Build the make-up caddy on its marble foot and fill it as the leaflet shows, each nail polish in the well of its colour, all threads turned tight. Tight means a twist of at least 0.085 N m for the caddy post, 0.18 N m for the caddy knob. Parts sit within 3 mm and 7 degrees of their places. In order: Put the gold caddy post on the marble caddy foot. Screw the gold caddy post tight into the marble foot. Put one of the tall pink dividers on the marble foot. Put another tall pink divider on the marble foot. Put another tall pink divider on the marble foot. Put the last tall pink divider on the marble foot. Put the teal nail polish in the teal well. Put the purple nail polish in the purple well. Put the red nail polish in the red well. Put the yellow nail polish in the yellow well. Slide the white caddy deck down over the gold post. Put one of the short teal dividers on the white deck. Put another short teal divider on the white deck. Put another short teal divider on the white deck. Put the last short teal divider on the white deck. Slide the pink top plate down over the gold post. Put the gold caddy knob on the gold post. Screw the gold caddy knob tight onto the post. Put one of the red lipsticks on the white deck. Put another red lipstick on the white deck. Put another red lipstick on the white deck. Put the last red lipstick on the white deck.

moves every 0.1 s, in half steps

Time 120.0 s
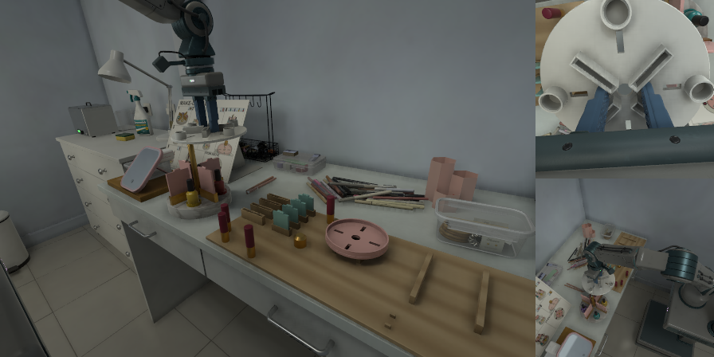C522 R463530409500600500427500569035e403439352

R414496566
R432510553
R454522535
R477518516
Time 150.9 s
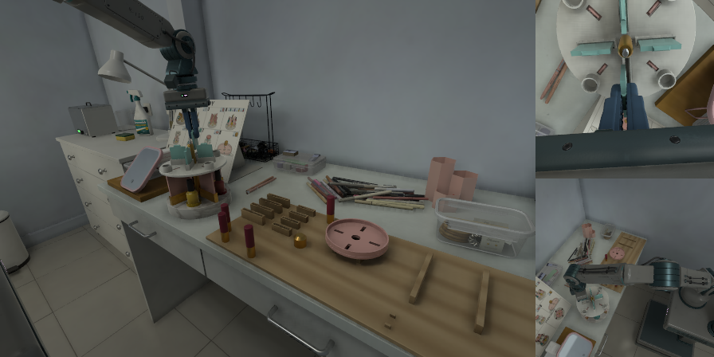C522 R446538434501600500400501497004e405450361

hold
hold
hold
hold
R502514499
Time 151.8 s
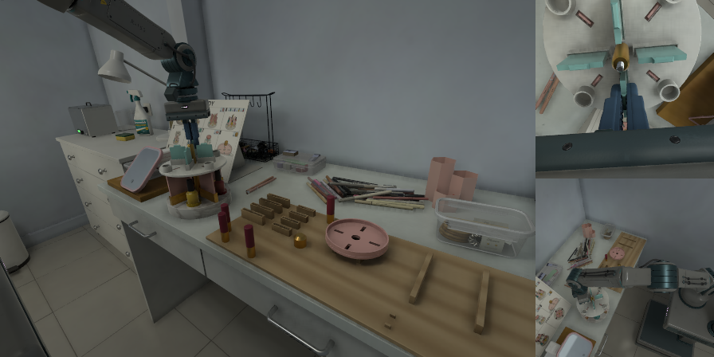C522 R445546432500600500400500499004e404452362

hold
hold
R500506500500500500514
hold
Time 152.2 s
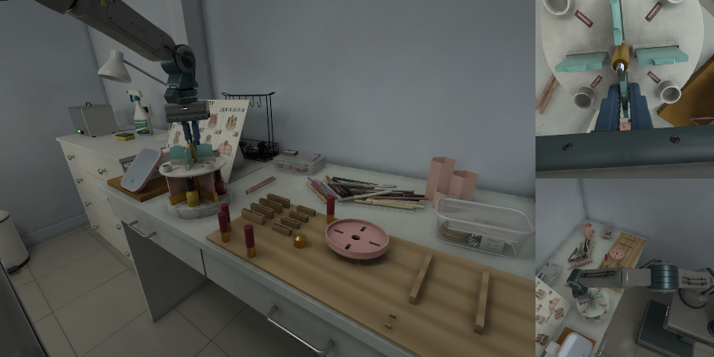C522 R445547432501600500400501499018e404453362

hold
R502498499
R502488499
R500470500
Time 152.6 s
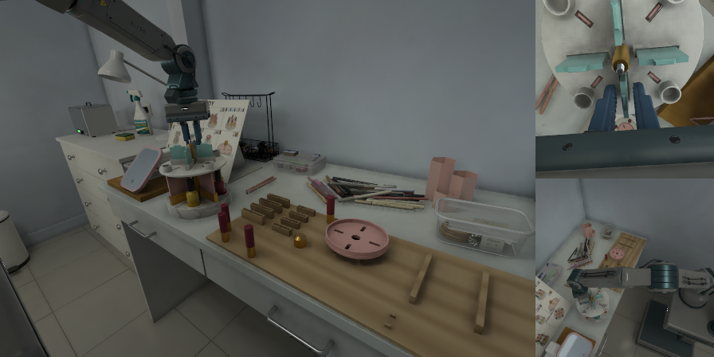C522 R445546432501600500400501499018e404452362

R503450497
R506434492
R523434478500502500500
R547446459e514466473
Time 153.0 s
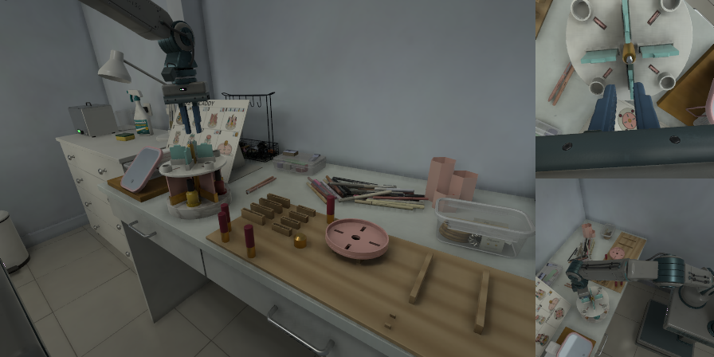C522 R448533429501600500400501499018e405446358

R565468444e521468472
R575488433498502501500e528470474
R579504430e532474479
R581516428500502500500e534482482
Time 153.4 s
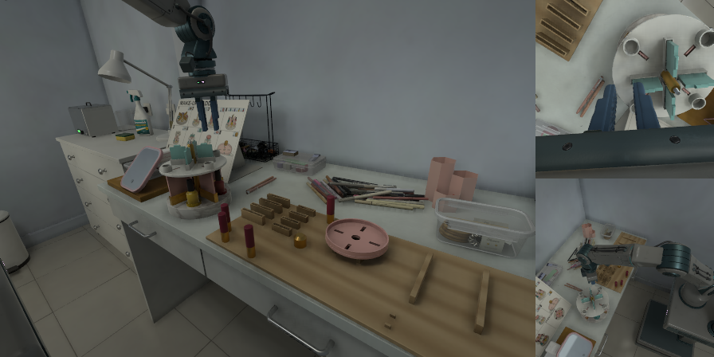C522 R462531417500600500400500500018e411440353

R579522430500502500500e535488486
R578526431
R576528432500502500500
R576532432
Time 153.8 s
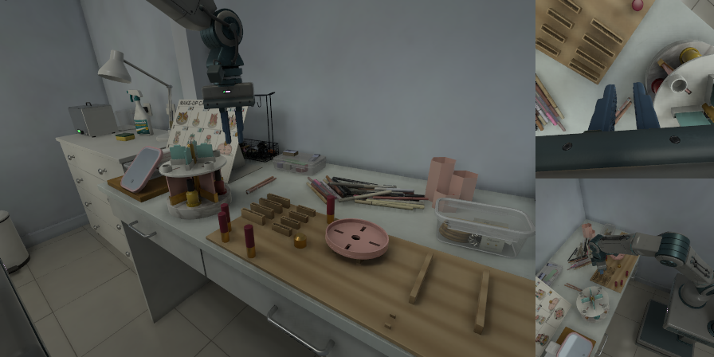C522 R478536402500600500400500502018e419438350

R576534432499502498500
R576536432499502498500e546510499
R576538432e547514500
R575540433500502500500
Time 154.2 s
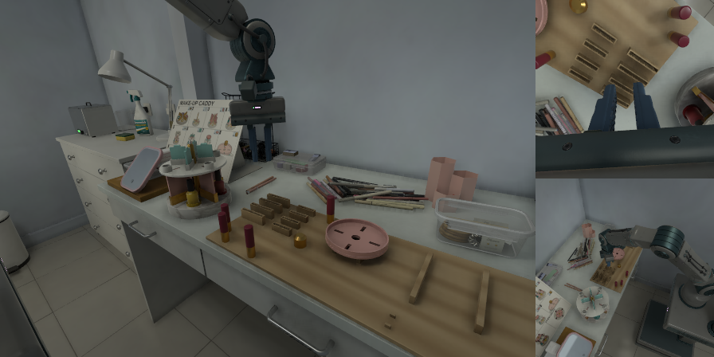C522 R496545386500600500400500503018e430440349

R575542433
R575542433500502500500
R572546436
R570550437500502500500e558530499
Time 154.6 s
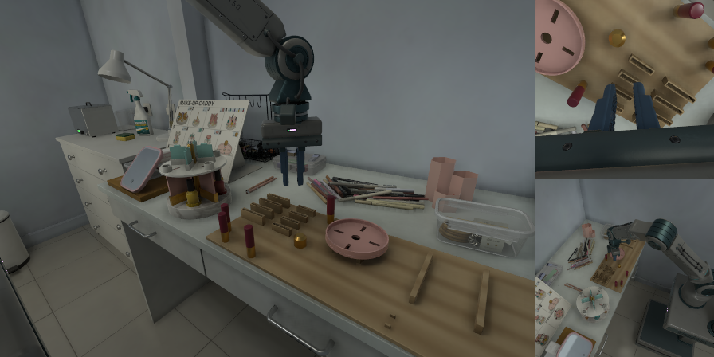C522 R510553374500600500400500504018e443444348

R567556440
R562562444499502498500
R550564454
R533560470
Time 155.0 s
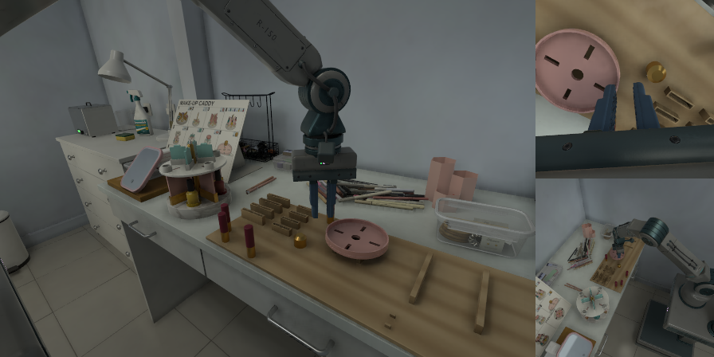C522 R524568361500600500400500505018e456452347

R517542486
R506520495
hold
hold
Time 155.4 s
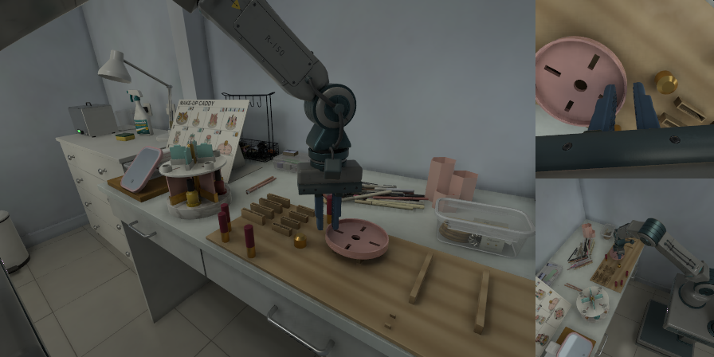C522 R525572360500600500400500505018e460455347

hold
R498512501500502500500
R500524503
R500532503
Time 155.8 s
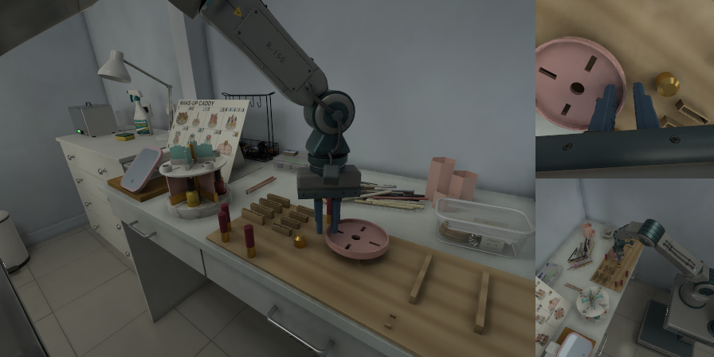C522 R525575361500600500400500506018e460457348

R500528500
R500518500
hold
hold
hold
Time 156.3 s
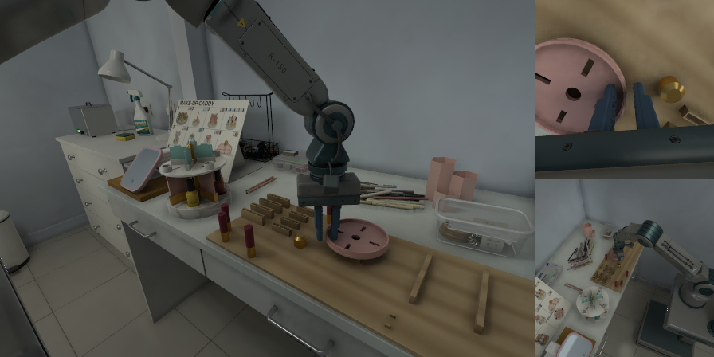C522 R525578361500600500400500506018e462459349

R500500500501500502482
hold
R500500500500500500500
hold
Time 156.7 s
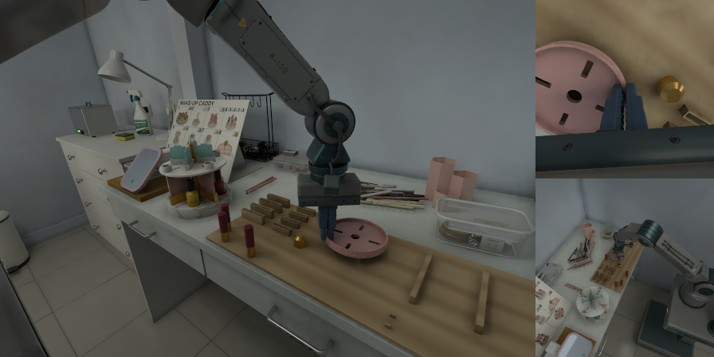C522 R525578361500600500400500506003e462459348

R499488498
R499468498e484484500
R491442505500498500500
R477422513500494500500
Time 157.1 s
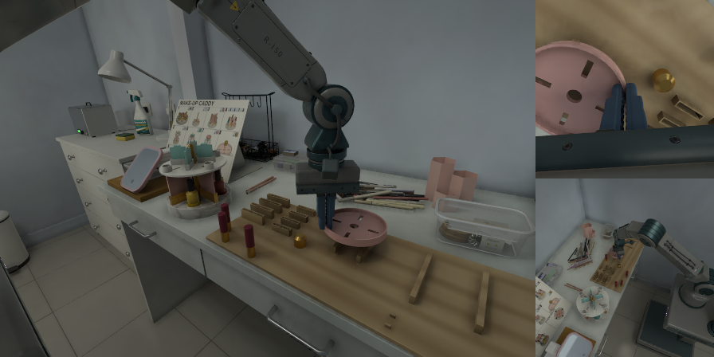C522 R524570362500600500400500505002e459456348

R461414525500490500500
R443418534500488500500
R428430541499484498500
R419442546500482500500e428454497
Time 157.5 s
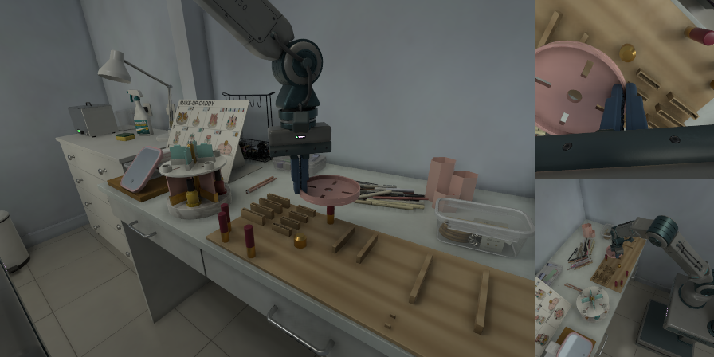C522 R511554369501600500400501495002e446443345

R416452549500482500500
R414460550498480501500
R411464552498480501500
R411466552500480500500
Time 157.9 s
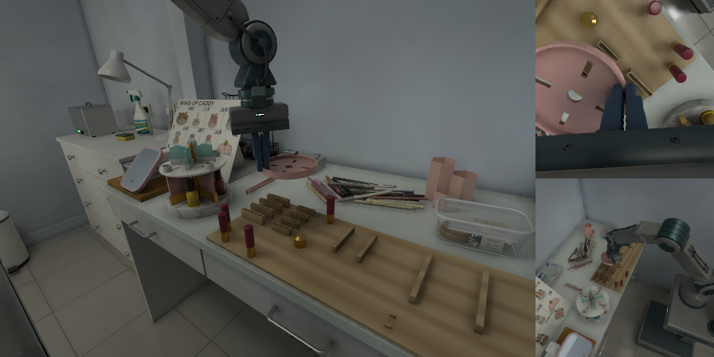C522 R492545380500600500402500481002e432435344

R408468552500480500500e440476490
R410468551500480500500e441480491
R411466552500480500500e446484490
R410468554500478500500
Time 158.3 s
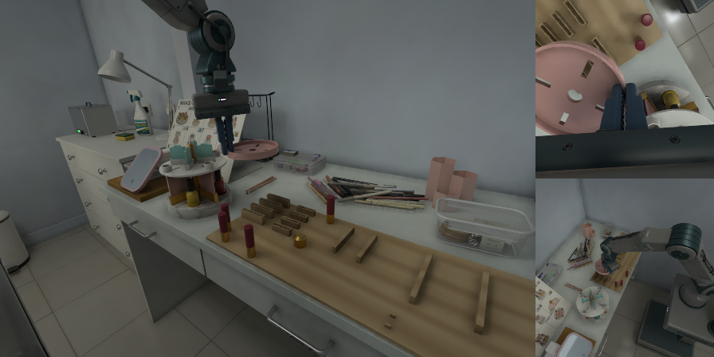C522 R476539389500600500405500468002e420431342

R410468554500478500500
R408470552500480500500
R408472552500480500500
R407476553501480502500e460498499
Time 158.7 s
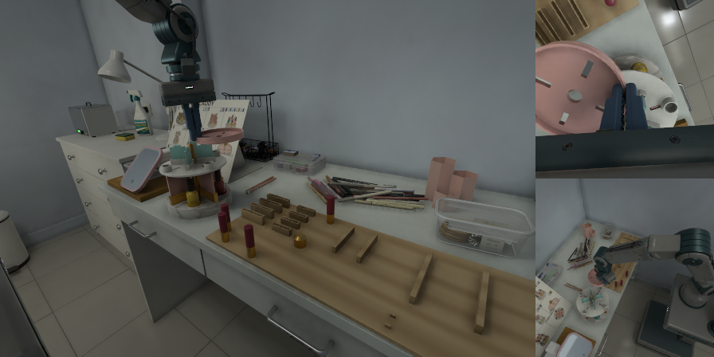C522 R456533401501600500411500454002e411429340

R408482555501480502500e460504505
R408488552500480500500
R422500544500482500500
R444514533500486500500
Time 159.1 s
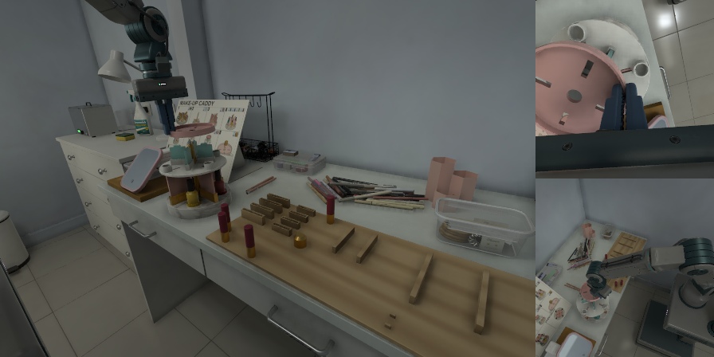C522 R436531412500600500420500441002e404430342

R470520520500492500500
R488512507
hold
hold
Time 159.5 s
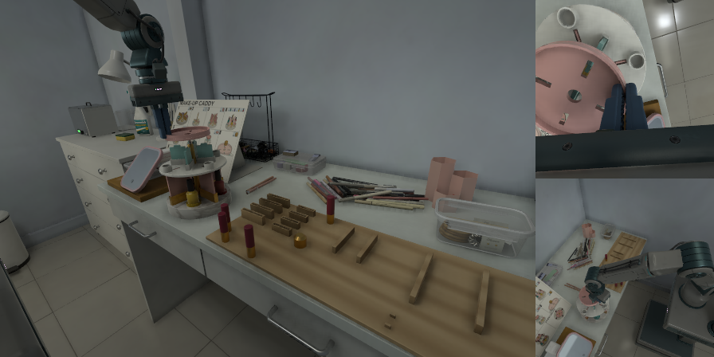C522 R433533414500600500421500439002e402432344

hold
hold
R502512499502504499500
R502526499503508500500
R500534500
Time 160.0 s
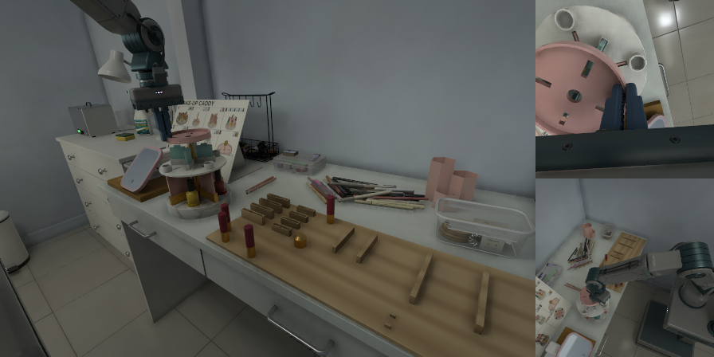C522 R433536414500600501419501441002e402433344

R501530502
R500518500
R500506500
hold
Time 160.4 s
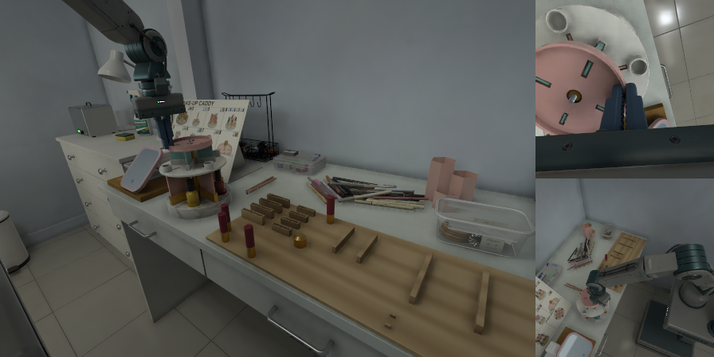C522 R434540414500600501419501442002e403434346

hold
hold
R500500500500500500539
hold
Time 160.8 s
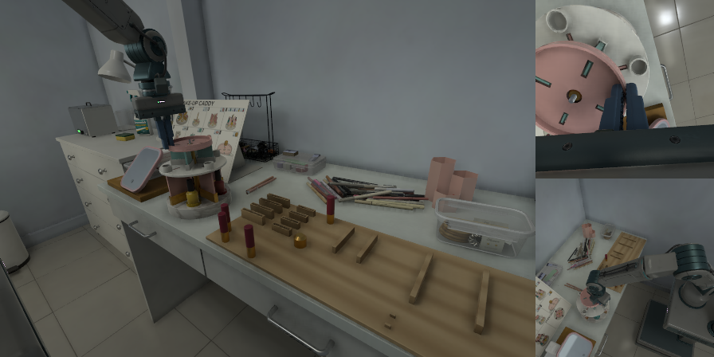C522 R434540414500600501419501442017e403434346

hold
hold
R502496499
R502480499
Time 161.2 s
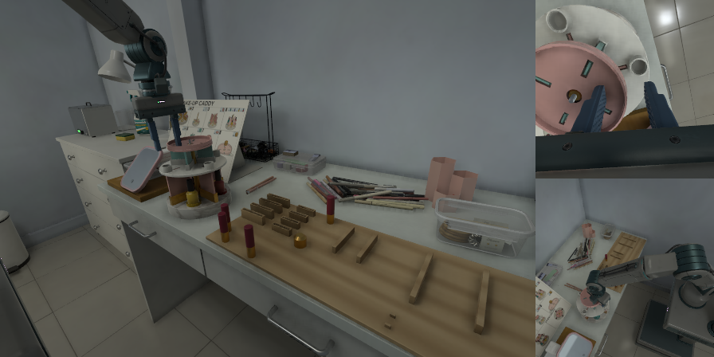C522 R434540414500600501419501442041e403434346

R503462497
R514454491500496500500
R532456479500490500500e509480477
R559476462498484501500
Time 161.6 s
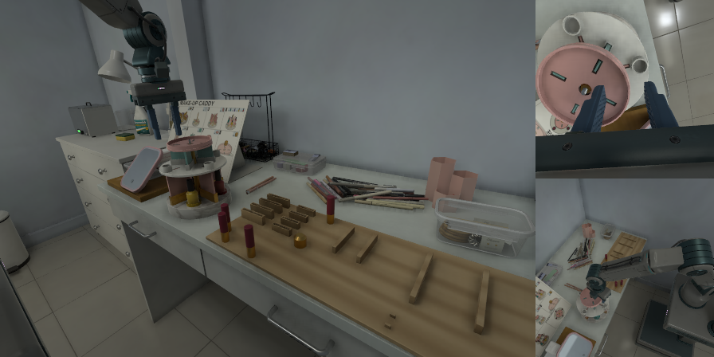C522 R437531412500600501421501439041e404430342

R579498448498478501500
R592518442500476500500
R592528442499474498500
R589534442499474498500
